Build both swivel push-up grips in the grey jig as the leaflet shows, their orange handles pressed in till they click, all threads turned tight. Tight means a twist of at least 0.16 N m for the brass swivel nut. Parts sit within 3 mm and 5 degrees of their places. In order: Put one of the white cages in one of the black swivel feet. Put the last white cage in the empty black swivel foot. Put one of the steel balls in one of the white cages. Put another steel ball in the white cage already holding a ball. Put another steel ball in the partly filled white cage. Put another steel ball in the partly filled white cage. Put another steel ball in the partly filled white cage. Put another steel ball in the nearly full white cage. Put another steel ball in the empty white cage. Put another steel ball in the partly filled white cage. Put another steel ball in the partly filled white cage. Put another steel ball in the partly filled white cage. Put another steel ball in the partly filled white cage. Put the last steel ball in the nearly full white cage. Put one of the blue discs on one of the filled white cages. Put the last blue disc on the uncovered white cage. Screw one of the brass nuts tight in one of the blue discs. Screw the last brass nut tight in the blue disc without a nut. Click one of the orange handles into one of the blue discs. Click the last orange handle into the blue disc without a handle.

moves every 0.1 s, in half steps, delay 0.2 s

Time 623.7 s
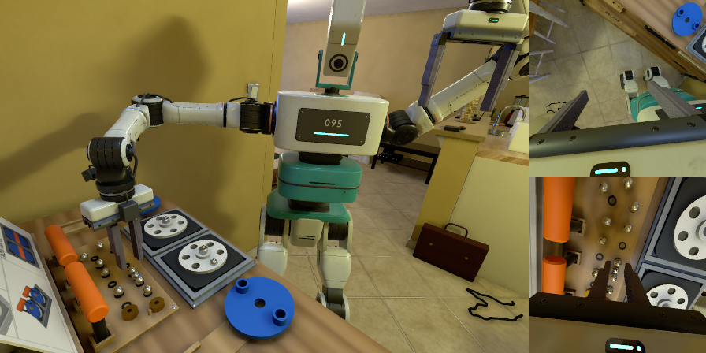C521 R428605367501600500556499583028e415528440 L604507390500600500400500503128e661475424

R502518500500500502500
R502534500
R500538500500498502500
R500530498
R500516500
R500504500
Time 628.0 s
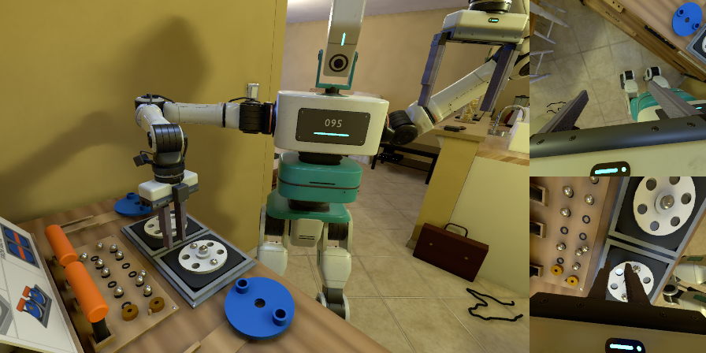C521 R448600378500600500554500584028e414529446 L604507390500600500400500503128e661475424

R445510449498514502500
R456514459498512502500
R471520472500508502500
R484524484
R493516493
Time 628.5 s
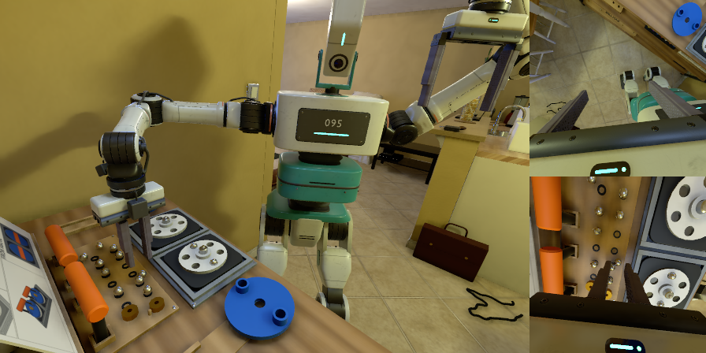C521 R433603364500600500565500576028e415526438 L604507390500600500400500503128e661475424

R498506500498502500500
R500500500
hold
R500500500500502500500
R504500502500514500500
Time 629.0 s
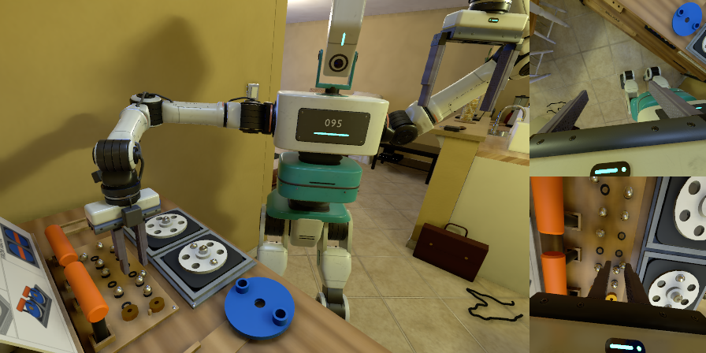C521 R432605363500600500566500575028e416527436 L604507390500600500400500503128e661475424

R508500503500530500500
R507500505500536500500
R507502505500536500500
R506504503500536500500
R506506503500538500500
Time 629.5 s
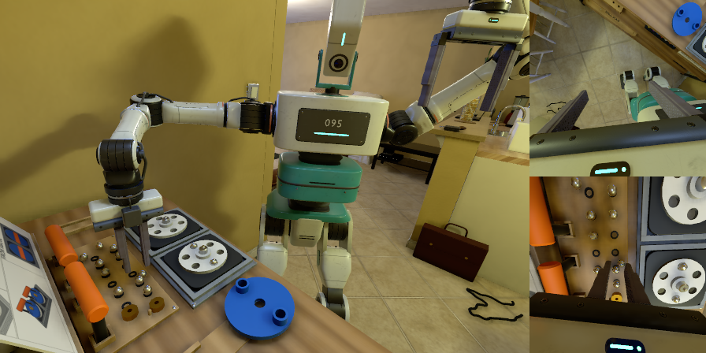C521 R433605364500600500581500559028e415527436 L604507390500600500400500503128e661475424

R506506503500538500500
R504508502500536500500
R502514502500530500500
R502522502500524500500
R502528500500514500500
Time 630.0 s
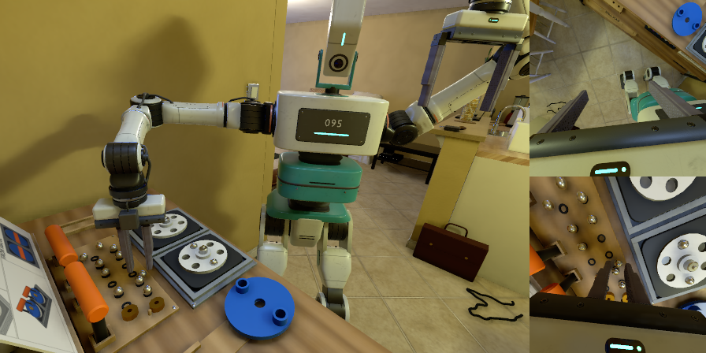C521 R434607365500600500596500527028e415527437 L604507390500600500400500503128e661475424

R502528500500504500485
R500518500
hold
hold
R500496500
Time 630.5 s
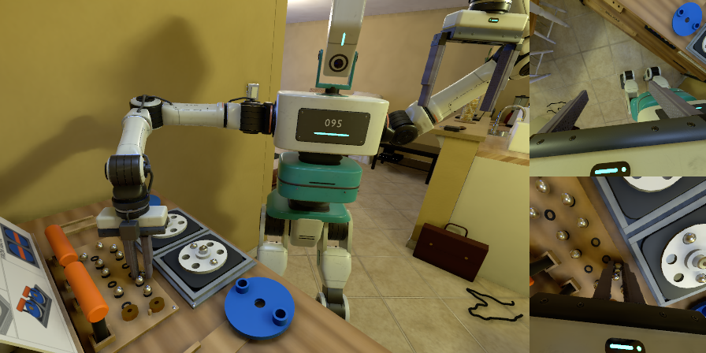C521 R435613365500600500598500519018e416528436 L604507390500600500400500503128e661475424

R502478500500492500494
R504460502500480500500e499486506 Le500500500
R515454510500460500500
R526458517502442500500
R536472522502434500500
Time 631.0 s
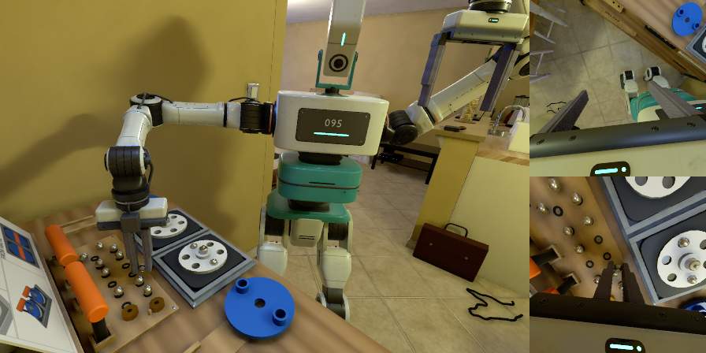C521 R435607365500600499595500530017e415527437 L604507390500600500400500503128e661475424

R543484525502434500500
R547492530500434500500
R547496530500434500500
R547500530502434498500
R545504527502438498500
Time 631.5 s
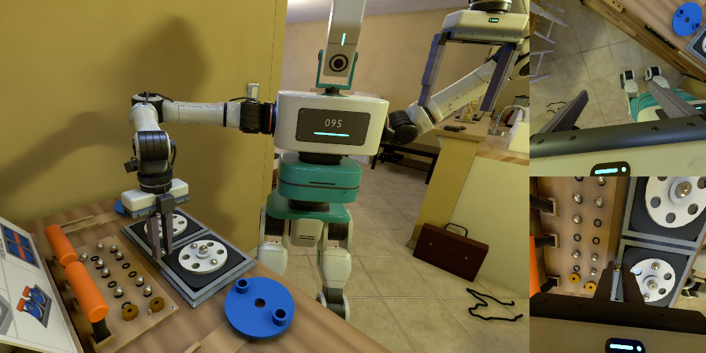C521 R446602372499600499560501580017e415527440 L604507390500600500400500503128e661475424

R539516525500454500500
R528528519500470500500
R515532510502486498500
R506528503
hold
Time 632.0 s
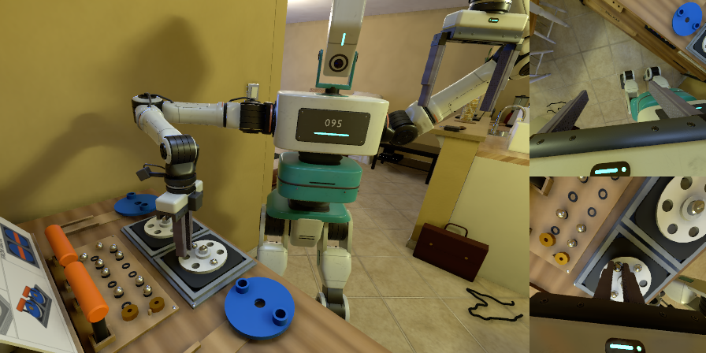C521 R456606378499600500520500598017e415528440 L604507390500600500400500503128e661475424

R500504500498500500500
hold
hold
R500500500500500500511
hold
hold
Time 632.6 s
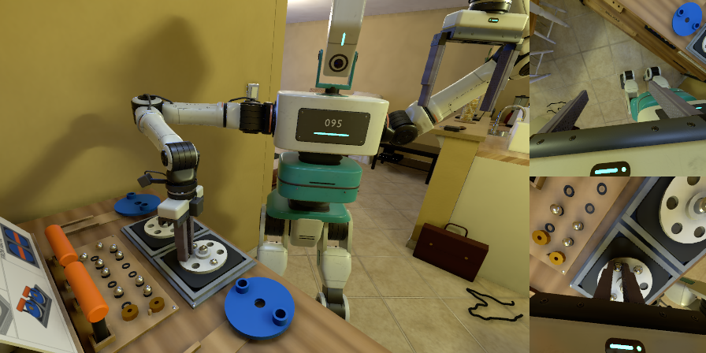C521 R457609378500600500520500598017e415528440 L604507390500600500400500503128e661475424

hold
R500496500
R498476498
R493456493
R471458474
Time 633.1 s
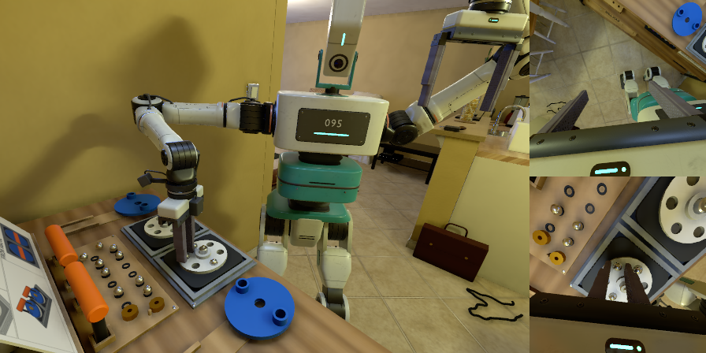C521 R457608378500600500520500598028e415528440 L604507390500600500400500503128e661475424

R447470454
R434488444502500500500e507486479
R434502442
R441510449
R452516460
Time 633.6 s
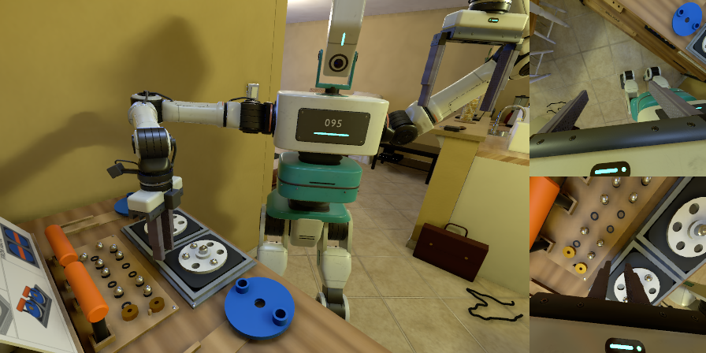C521 R445600368500600500520500598028e415526438 L604507390500600500400500503128e661475424

R467520472
R482522484
R493516493
hold
hold
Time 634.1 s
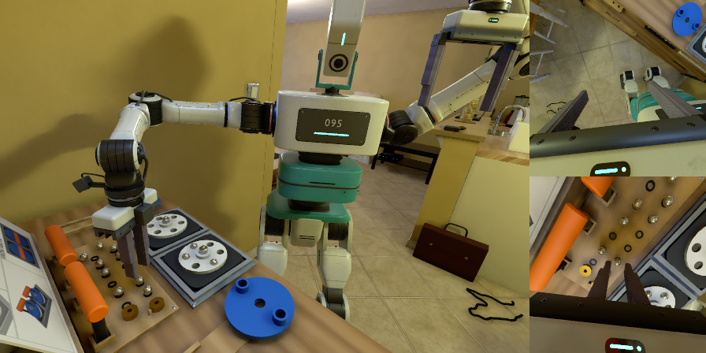C521 R435605360500600501520499598028e417526432 L604507390500600500400500503128e661475424

hold
hold
R500518502500502500500
R500536502
R500540500
R500530498
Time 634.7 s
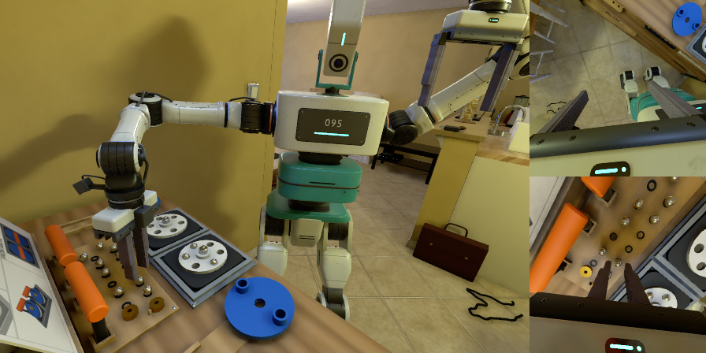C521 R435606360500600500520500598028e417526432 L604507390500600500400500503128e661475424

R500516500
hold
hold
R500500500498500500485
hold
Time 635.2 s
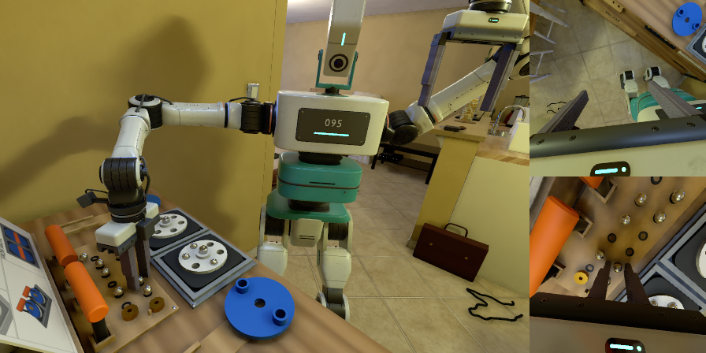C521 R435613360500600500521500598028e417527430 L604507390500600500400500503128e661475424

hold
hold
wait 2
R500496500500500500494
R500478500
R506454503
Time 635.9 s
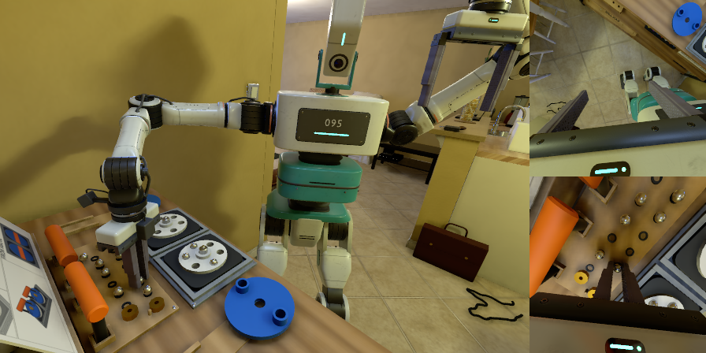C521 R435613360500600499521501598017e417527431 L604507390500600500400500503128e661475424

R523440513
R543442527
R564462540
R579486547
R587496550502500498500
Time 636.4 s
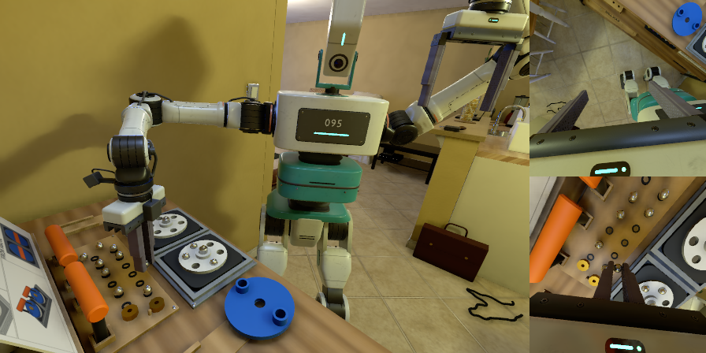C521 R440601363500600499521501598017e416526434 L604507390500600500400500503128e661475424

R589498553e502494496
R587498552e503488492
R585500550
R577504545
R566512538
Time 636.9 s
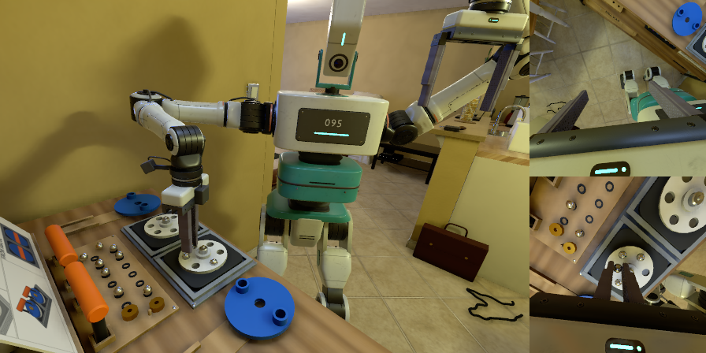C521 R463599376499600499521501598017e416525435 L604507390500600500400500503128e661475424

R543528525
R521542512
R507540505
R502528500500500500500
R500514500
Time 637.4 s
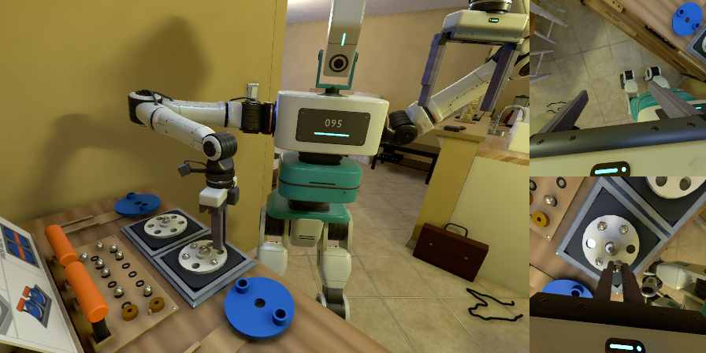C521 R477605385500600500521500598017e418525429 L604507390500600500400500503128e661475424

hold
hold
hold
R498500500500500500511
hold
R500500500
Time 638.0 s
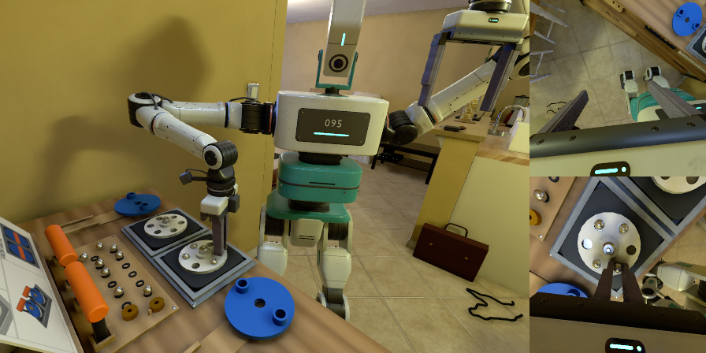C521 R478609385500600500521500598017e418526428 L604507390500600500400500503128e661475424

hold
hold
hold
R500488498
R498466498
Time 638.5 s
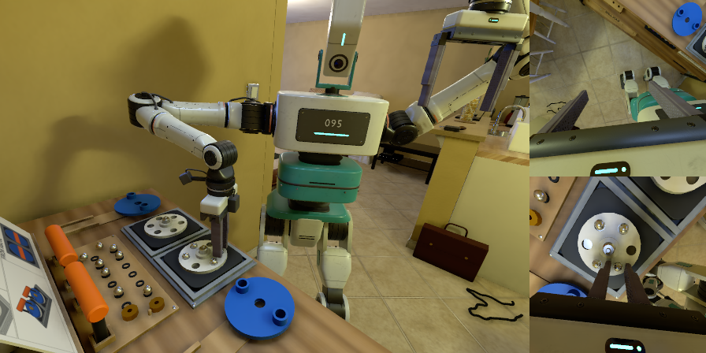C521 R478609385500600500521500598028e418526428 L604507390500600500400500503128e661475424

R483456486500496500500
R462460465500490500500
R443476449500486500500
R433492438500486500500
R429502435500486500500
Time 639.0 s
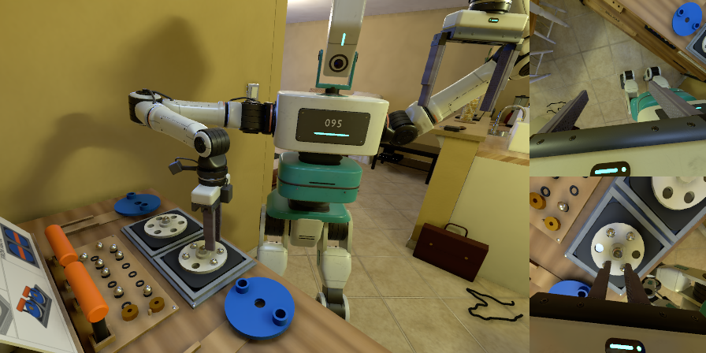C521 R472600380500600500516500599028e417525431 L604507390500600500400500503128e661475424

R427506435500484500500
R429506437500486502500e506490485
R434504440498486502500e509490477
R442504445498488502500
R451510456500490502500
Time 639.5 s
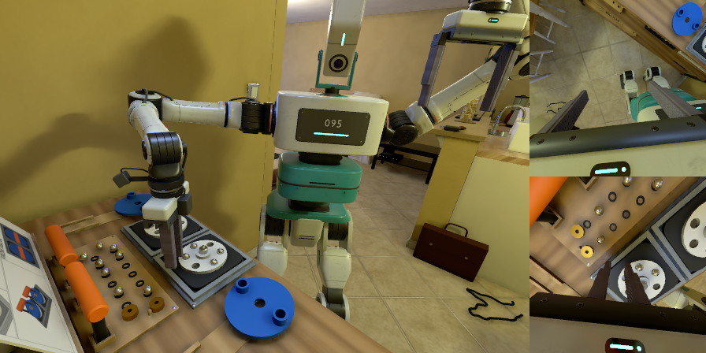C521 R453601363501600501502499600028e418524429 L604507390500600500400500503128e661476424

R463516468498492502500
R478522479498494502500
R489520491
hold
hold
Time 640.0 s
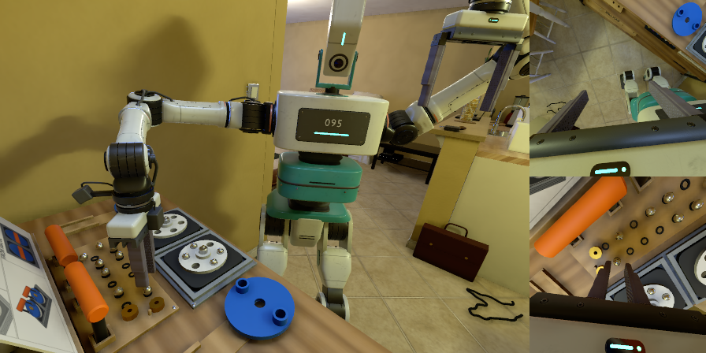C521 R443604354500600500494500600028e419524424 L604507390500600500400500503128e661475424

hold
hold
R502518498
R504536498
R502540500
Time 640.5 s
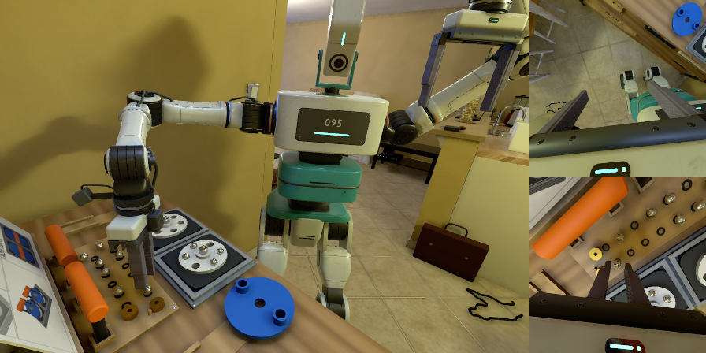C521 R442605353500600500494500600028e419524424 L604507390500600500400500503128e661475424

R500532498
R500516498
hold
R500500500
R500500502500500498485
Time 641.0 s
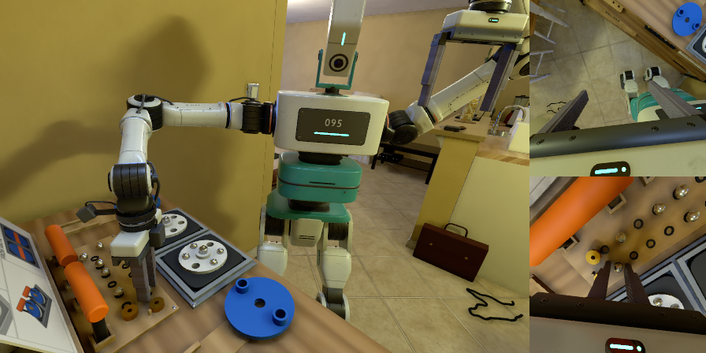C521 R443613353500600500494500600028e420527422 L604507390500600500400500503128e661475424

hold
R500500500
hold
hold
hold
R500488500500498500500
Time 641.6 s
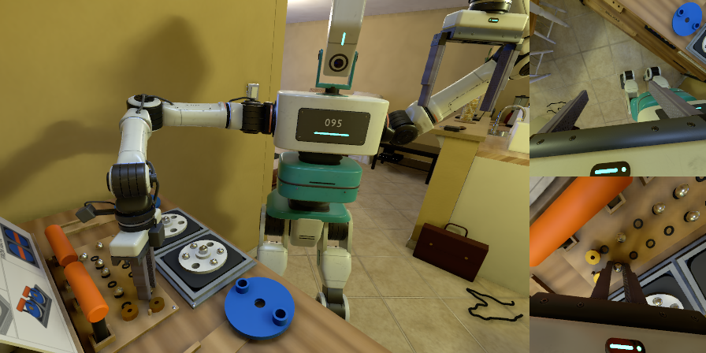C521 R443613353501600500494500600018e420527423 L604507390500600500400500503128e661475424

R502468500500492500494
R507456505500484500500
R517458514500474500500
R524468521500466500500
R531478526500464500500
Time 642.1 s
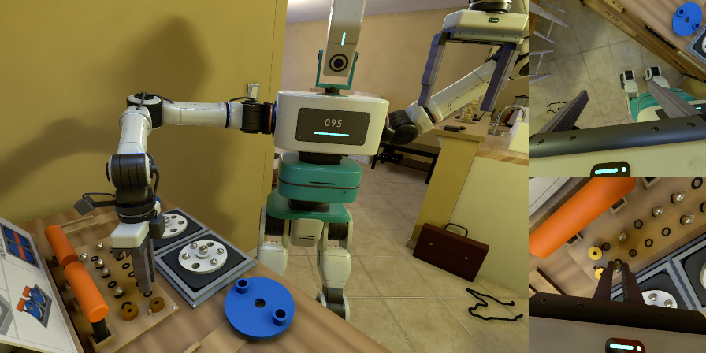C521 R444607354501600500488500599017e420526424 L604507390500600500400500503128e661475424

R535488528502464500500
R537494530502464500500
R539498531500464500500
R539498531500464500500
R539498531502464500500e500494502
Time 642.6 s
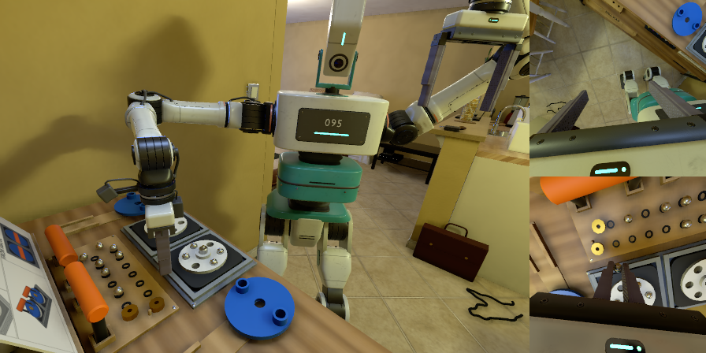C521 R452602361500600500456500590017e418525427 L604507390500600500400500503128e661475424

R537500530502466498500e500496502
R535508528500470498500e500500502
R529524524500478500500e500506498
R518532516500488500500e500506498
R509530507e500504498
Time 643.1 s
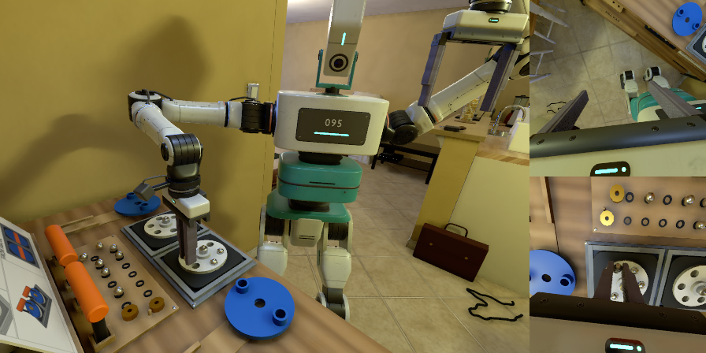C521 R462602369500600500429500571017e418524429 L604507390500600500400500503128e661475424

R502520502
R500510500
hold
hold
hold
